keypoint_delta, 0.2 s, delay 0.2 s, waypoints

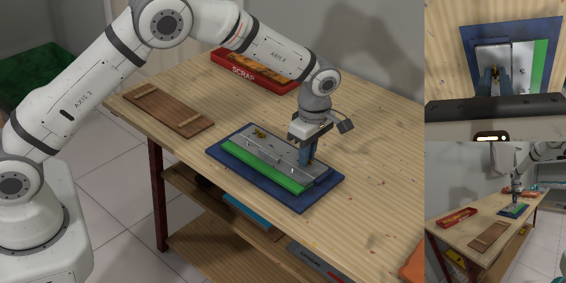R 224 776 930, 0 100 0, -72 0 -70, 13. Base. Camera 1586, 0 62 79, 100 -1 0

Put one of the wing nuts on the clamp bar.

R488479488491501493509501510 B500500500
